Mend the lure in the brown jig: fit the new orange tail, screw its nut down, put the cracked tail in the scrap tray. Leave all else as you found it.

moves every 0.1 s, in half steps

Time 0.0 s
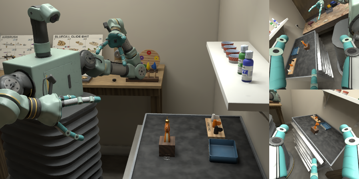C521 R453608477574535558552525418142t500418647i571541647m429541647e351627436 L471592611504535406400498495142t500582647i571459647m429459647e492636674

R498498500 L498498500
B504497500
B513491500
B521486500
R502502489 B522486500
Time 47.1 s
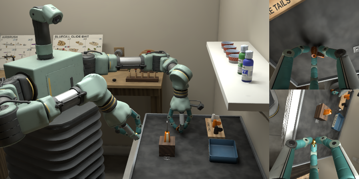C521 R493636491552582526584459464009t500487646i510506646m489505646e411594429 L541668561501600500499500400028t500522647i519489646m481489646e523611630

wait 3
L498496498
Rt500511494i494492496m508494495
hold
hold
L496480501496500489500
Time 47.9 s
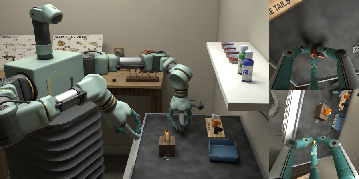C521 R493636491552582526583459464009t500487645i511505646m490505646e411594429 L541667561501600500499500400028t500523647i519489647m481489647e523611629

Ri492493495m507492496 L496464501492500479500
L498446502485498468500
L509440506484496462500
L539446511482492461500
L572456514484486462500
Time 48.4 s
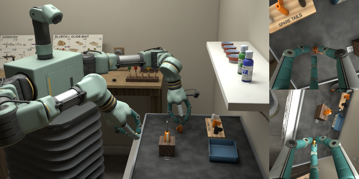C521 R493636491552582526583459464009t500487645i511505646m490505646e411594429 L544658562523597491500491400028t500523647i519489647m481489647e521608636

L599472517483480467500
L614480518483476467500
L610490519483478469500
L600496519486480472500
L578498515489484476500
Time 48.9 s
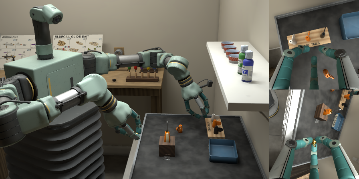C521 R493637491552582526584459464009t500487645i511505646m490505646e411594429 L568654565547587485512477403028t500523647i519489647m481489647e519610641

Ri491493495m507492495 L562500512490486482500
L542498508493490485500
L527500505496494491500
L515498501
hold
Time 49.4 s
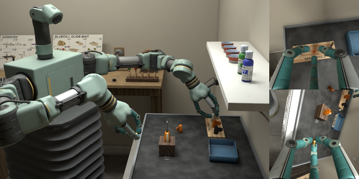C521 R493636491552582526584459464008t500487645i511505646m490505646e411594429 L578654567556581485516471406028t500523647i519489647m481489647e519612641

hold
hold
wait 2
L496514501
L496532503
L496548503
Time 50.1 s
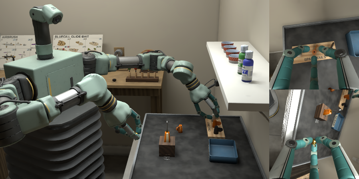C521 R493636491552582526583459464008t500487645i511505646m490505646e411594429 L579656567557581485516471406028t500523647i519489647m481489647e519614641

Rt501510495i491494494m507491494 L498550502
L498540500
L496528499
L496512499
hold
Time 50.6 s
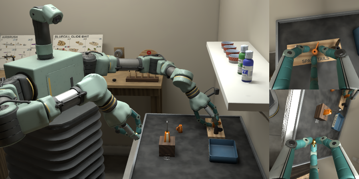C521 R493636491552582526584459464008t500487646i510506646m489504646e411594429 L579665567557581485516471406028t500523647i519489647m482489646e518618641

hold
L498498500t500495500i496503500m503502501
Lt500494500i495503500
Lt500494500i495503500m504502500
Ri493492496m508493495 Lt500494500i495503500m505503500
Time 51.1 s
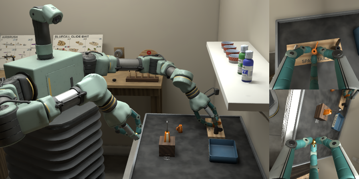C521 R493636491552582526584459464008t500487646i510506646m489504646e411594429 L579665567557581485516471406018t500517647i515492647m485491647e518618641

Lt500494500i495503500m505503500
Lt500499499i495503499m501501499
Lt500496498i495503497m505503497
Lt500493496i491505494m509505494
L498496500500498502500i492505495
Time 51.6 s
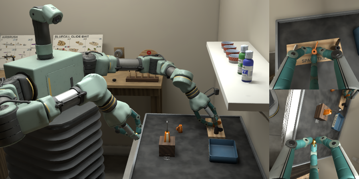C521 R493636491552582526584459464009t500487646i510506646m489505646e411594429 L579665567557581485516471406013t500515647i512492647m488493646e518618641

L498492500503498514500m507504497
L498484500507500525500
L498470498507500525500i493506496
L496460499
L496462499
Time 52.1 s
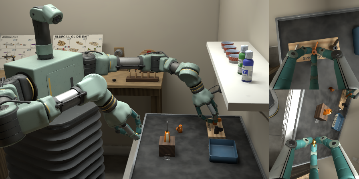C521 R493636491552582526584459464009t500487646i510506646m489505646e411594429 L578662567546588488520477405012t500515647i512492647m488493646e520614637

L496470501
Ri491492494m509493495 L496482501
hold
hold
Lt500493497i494507496m505503497
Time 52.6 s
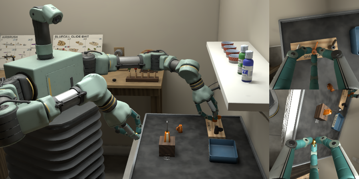C521 R493636491552582526583459464008t500487646i510506646m490505646e411594429 L578658567546588489520477405012t500515647i512492647m488493646e520612637

hold
L496494499t500491496i492508495m507504496
L484486491500502500500t500487493i486511490m513507492
L469474480500504502500t500484492i483513488m515509491
L447458460501506504500
